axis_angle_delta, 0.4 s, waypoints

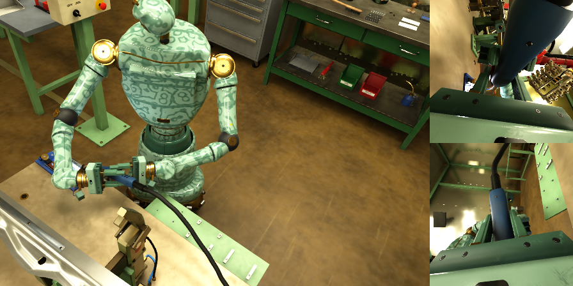R 561 -95 841, -11 99 4, 31 7 -95, 35. L 532 -135 826, 34 -94 10, -34 -2 94, 43. Base. Camera 1319 173 1824, -71 5 -70, -4 99 11

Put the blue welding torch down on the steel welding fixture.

right position: 0.1 0.2 0.0; rotation: 1.00 0.01 -0.07 0.6; gripper: 0.0
left position: 0.1 0.3 0.0; rotation: 0.79 -0.19 0.58 0.1; gripper: 3.7
base: 0.0 0.0 0.0
